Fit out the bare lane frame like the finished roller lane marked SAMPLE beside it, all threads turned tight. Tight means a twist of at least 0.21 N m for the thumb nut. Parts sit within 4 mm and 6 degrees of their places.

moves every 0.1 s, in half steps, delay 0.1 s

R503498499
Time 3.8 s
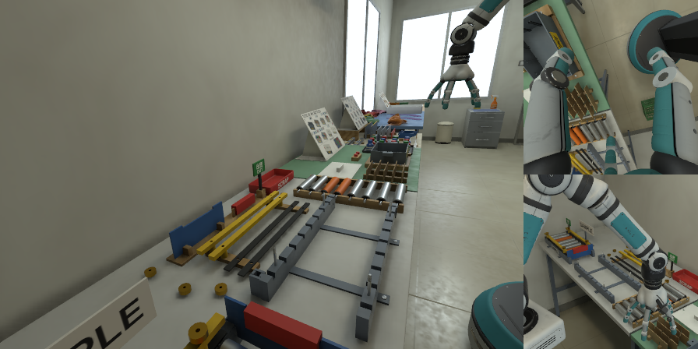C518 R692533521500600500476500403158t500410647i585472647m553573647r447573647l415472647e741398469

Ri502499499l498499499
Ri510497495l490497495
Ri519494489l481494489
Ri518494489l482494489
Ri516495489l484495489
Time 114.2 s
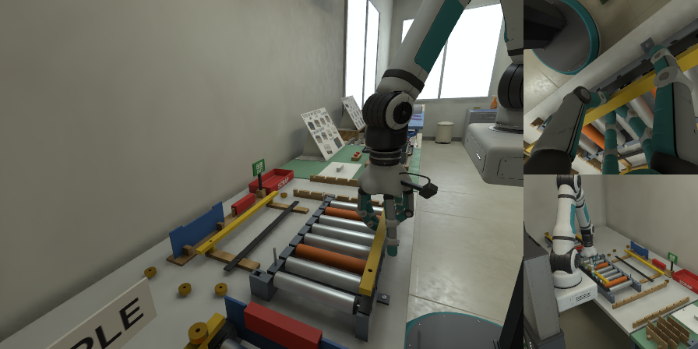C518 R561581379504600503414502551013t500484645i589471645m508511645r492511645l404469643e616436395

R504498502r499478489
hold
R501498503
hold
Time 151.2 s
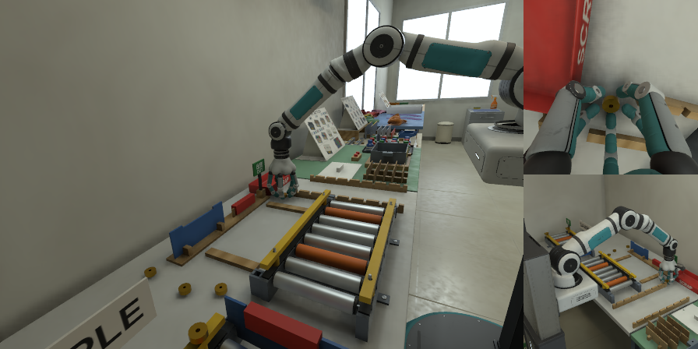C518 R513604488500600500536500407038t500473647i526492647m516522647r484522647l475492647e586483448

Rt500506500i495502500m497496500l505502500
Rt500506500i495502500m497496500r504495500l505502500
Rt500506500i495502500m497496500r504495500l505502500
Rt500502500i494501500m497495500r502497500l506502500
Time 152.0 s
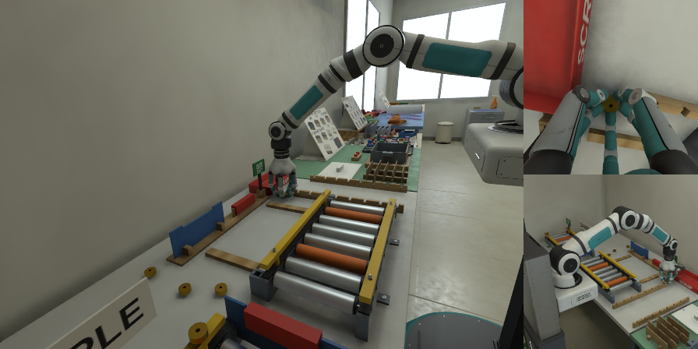C518 R513604488500600500536500407024t500481647i518494648m512517648r488516648l481494648e586483448

Rt500511495i487504492
hold
R503484499r509487492
R504460500m492488492
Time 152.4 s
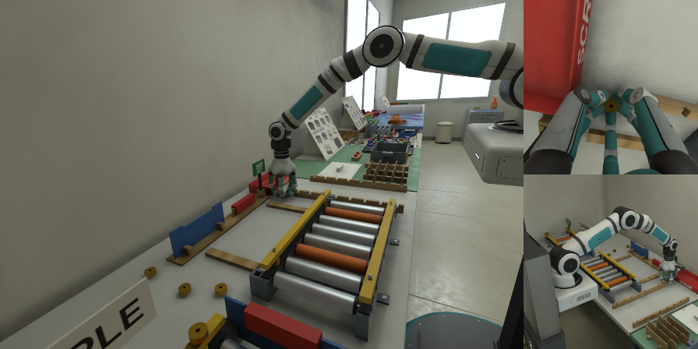C518 R513604488500600500536500407022t500482647i518495647m511517647r489516647l483494647e586483448

R514436488501496503500
R530424469499490502500
R550430449500484500500
R565450434501478498500i486504492m492487492l513506492
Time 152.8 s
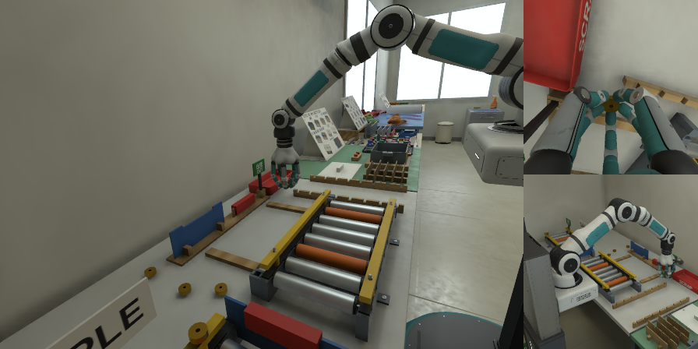C518 R517591484499600500540500408022t500482647i517495647m511517647r489516647l483494647e590472445

R572466426501474498500t500512494m492486492r510486491l514506492
R573472424498474499500i485504491m491486491r511485490l515507491
R574474423498474499500t500514493i483505490m490484490r512484489l516507490
R576474423498476499500t500514492i482505489m489484489r512483488l517508489
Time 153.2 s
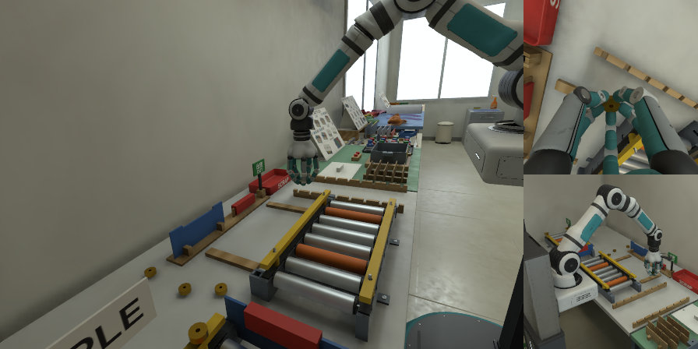C518 R532584468499600500556501417022t500482647i517495646m511516647r489516647l483494647e599454437

R575474425498476499500
R575474425498474499500
R573474424501474498500
R573472424501474498500
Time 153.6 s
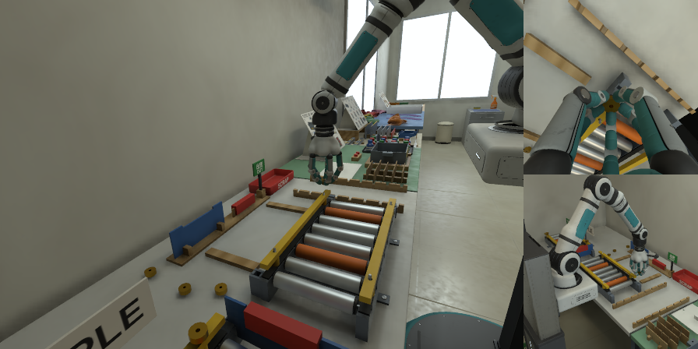C518 R547579452499600500571501429022t500482647i517495646m511517647r489516647l483495646e610442428

R574472423498474499500
R575474425498476499500
R575474425498476499500
R573474424498474499500
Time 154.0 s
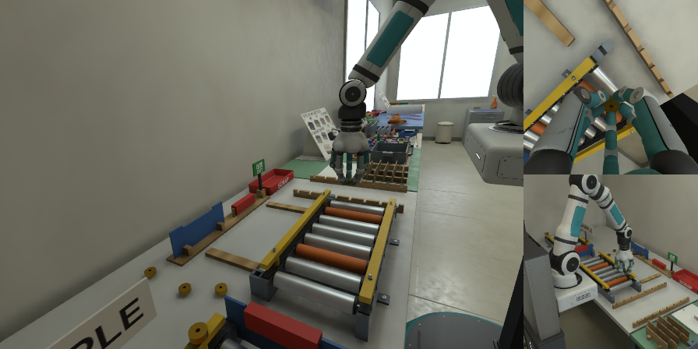C518 R563574436499600501583501444022t500482647i517495646m511517647r489516647l483495646e623433419

R573474424498474499500
R573474424499474497500
R565492434499478497500
R549524451498484499500
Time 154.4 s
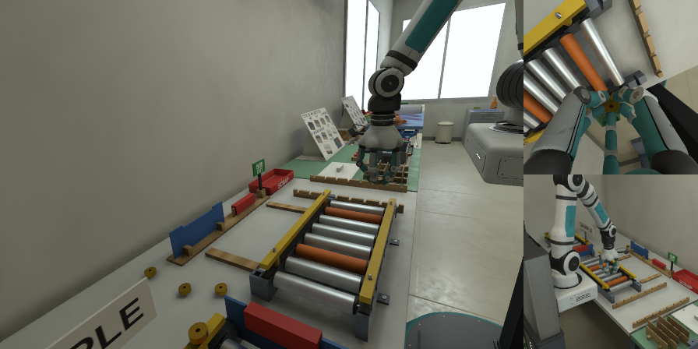C518 R578569419500600501592501461022t500482647i517495646m511517647r489516647l483495646e639426411

R529546471498490499500
R511548489
R503534499
R501514503
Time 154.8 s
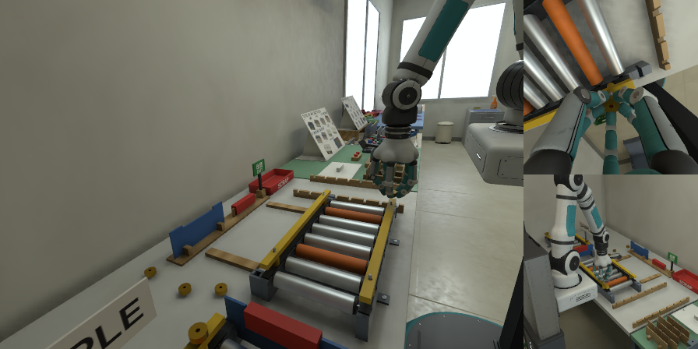C518 R583578414500600500594500466022t500482647i517495646m511517647r489516647l483495646e636427409

hold
hold
Rt500513493m490483489r511482488l516508490
R502500501
R502502501
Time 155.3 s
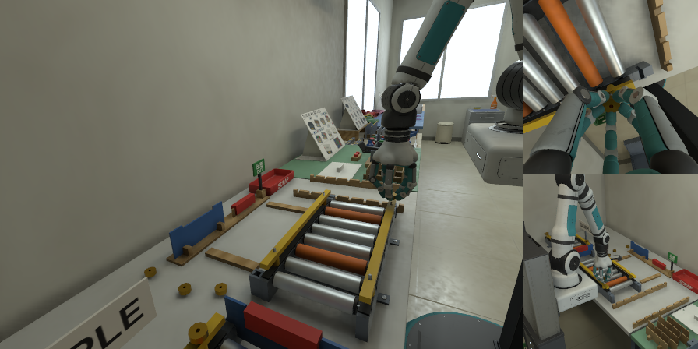C518 R583578414500600500594500466022t500482647i517495646m511516647r489516647l483495646e634428410

R502504501
R502506501
R502506501
R502504501
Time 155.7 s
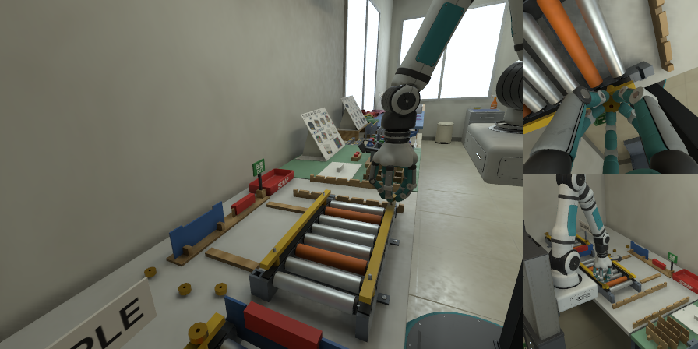C518 R583580414500600500594500466022t500482647i517495646m512516647r489516647l483495646e633428410

R502504501
R502504501
R502506501
R502504501
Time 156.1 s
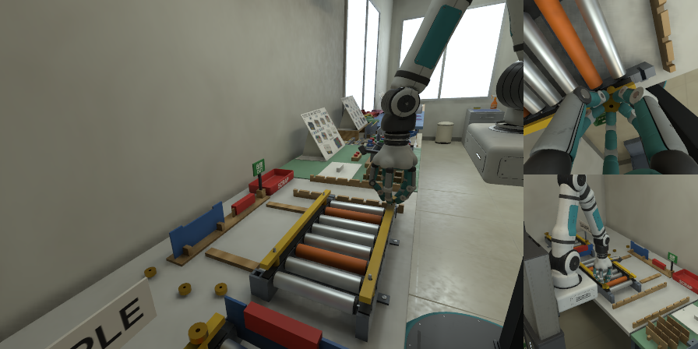C518 R583581414500600500594500466022t500482647i517495646m512516647r489516647l483495646e631429410

R502502501499510502500
R502500501499530502500
R502500501500556500500
R502500501500584500500
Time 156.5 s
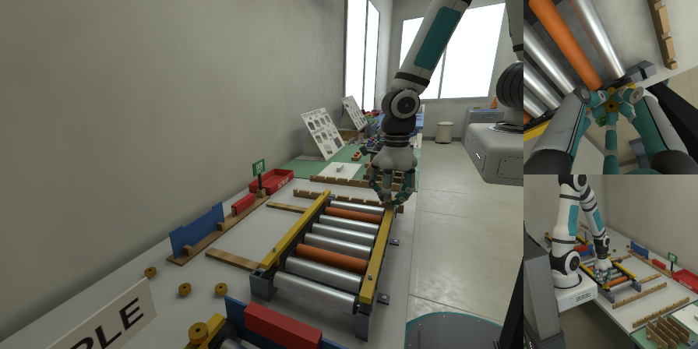C518 R583582414499600500590500457022t500482647i517494646m512516647r490516647l483495646e630429410

R504500502500600500500
R504500502500606500500
R502500501500606500500i482507489m489484489r510482489l516507490
R502500501500606500500
